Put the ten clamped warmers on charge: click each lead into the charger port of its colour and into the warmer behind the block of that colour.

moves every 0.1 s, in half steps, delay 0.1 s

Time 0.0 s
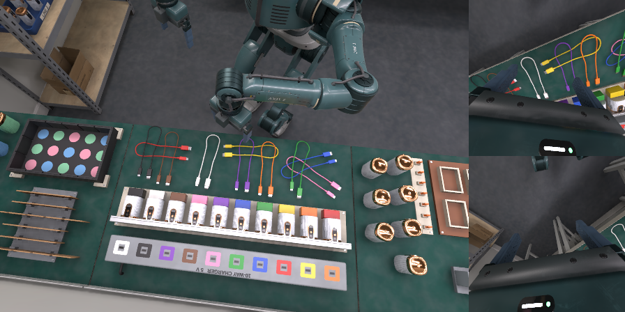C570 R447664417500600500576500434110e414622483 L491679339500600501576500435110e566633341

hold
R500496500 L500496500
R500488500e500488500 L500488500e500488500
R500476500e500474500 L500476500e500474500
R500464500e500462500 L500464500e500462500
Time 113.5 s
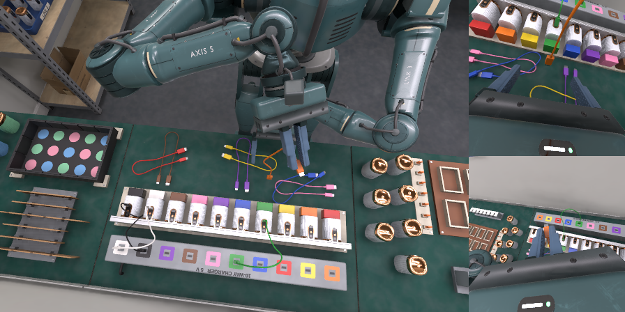C570 R524608286526564428405503468010e439600331 L521688314491563423400499510100e586635314

hold
hold
hold
hold
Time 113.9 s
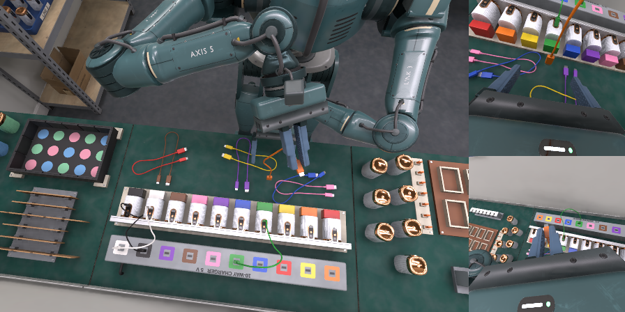C570 R524608286526564428405503468010e439600331 L521688314491563423400499510100e586635314

hold
L501502488500500500460
L501504476500498500460
L498504462500498500460
L497504453500500500460
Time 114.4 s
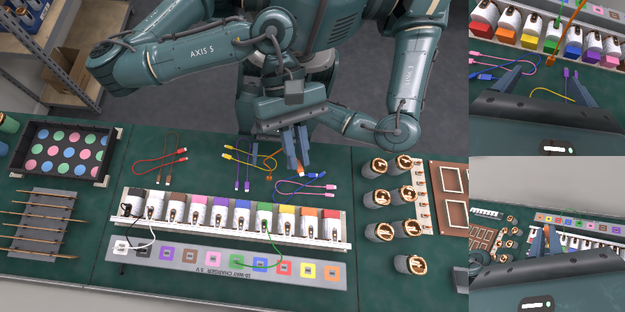C570 R524608286526564428405503468010e439600331 L521689310492563423400499509085e587634313

L497504457500500500460
L497504470500500500460
L500502484500500500460
L501500494500500500460
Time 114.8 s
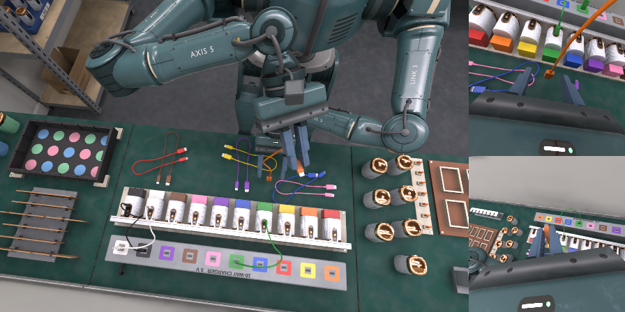C570 R524608286526564428405503468010e439600331 L521690302492563423400499509049e589632312

L500498500500500500460
L500498500500500500465
hold
hold
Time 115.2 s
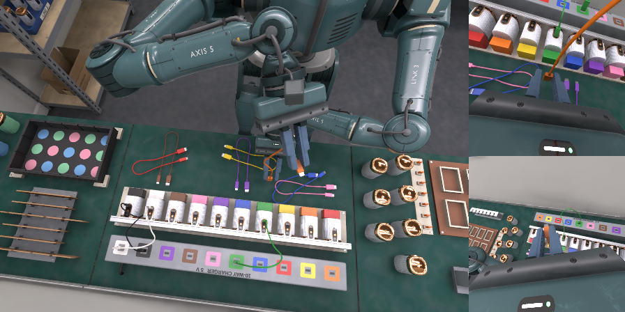C570 R524608286526564428405503468010e439600331 L521690302492563423400499509016e589632312

hold
hold
hold
R482510500505512491500 L507488495
R458522497511526477500 L514474485
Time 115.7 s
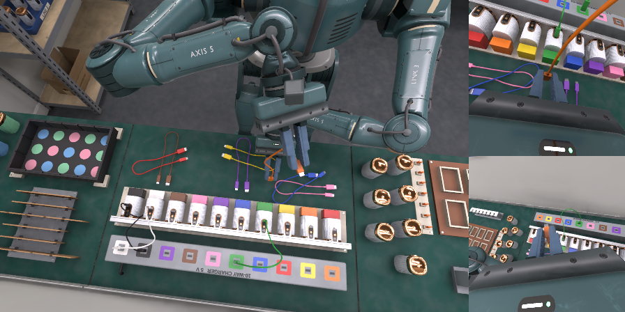C570 R522609286526565428405505471010e439601331 L521689302492563423400499509015e590632312

R428538494517544460500 L523454474
R406550491520560448500 L530438467
R394556490521568442500 L535428462502500500500
R396556490521570440500 L535428460
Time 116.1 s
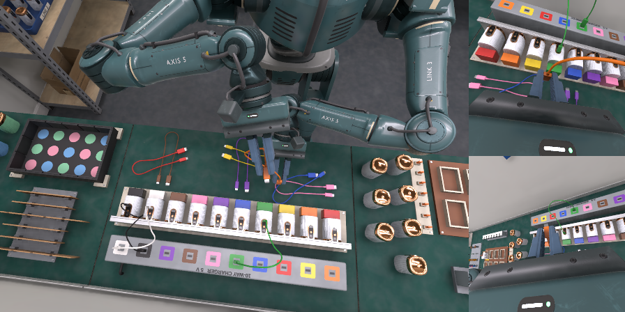C570 R504618285521567428409541512010e426611342 L527677295492563423400499509015e599623309

R413558490519570440500 L538436452
R441562485519572440500 L546446437
R499566478517572440500 L559466408
R550570471515574441500 L568484383
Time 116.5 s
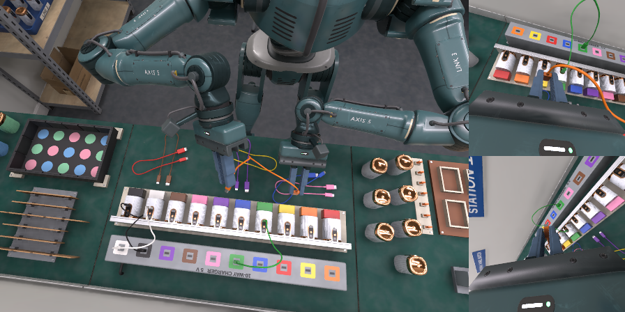C570 R492631281514569429454568557010e422621350 L537665281492563423400499510015e613613308

R584572467515574441500 L576494366
R594572469513574441500 L576498362500502502500
R592572470511574441500 L574502366e550480518
R584570473509576441500 L567510375
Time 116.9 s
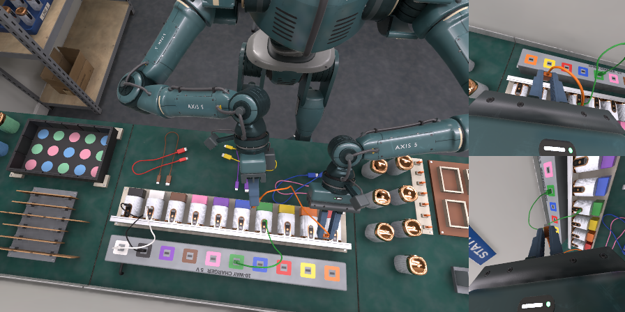C570 R511647274507572431521567572010e443637338 L553665252491563423401498510015e627608312

R561562481507576440500 L549536403
R535554490505576440500 L527562437
R514548498503576440500 L510570469
R504546502503576442500 L499560488
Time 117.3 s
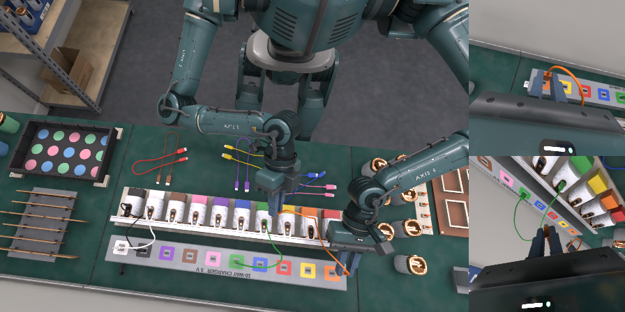C570 R520659271501574433580540545010e459651339 L560675237491563423401498510015e627613313

R498544502502576444500 L498542498
R498540502502572446500 L496524500
R498532502501558458500 L498512502
R500522502499540472500
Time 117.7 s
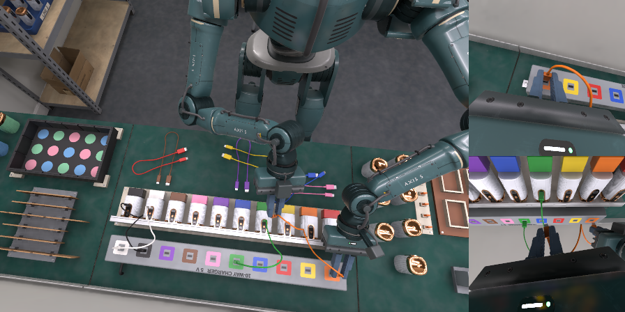C570 R519667272496576435600504499010e469662346 L560682236491563423401498510015e625616312

R500512500500520486500 L500502500
hold
hold
R502500500500500500500
hold
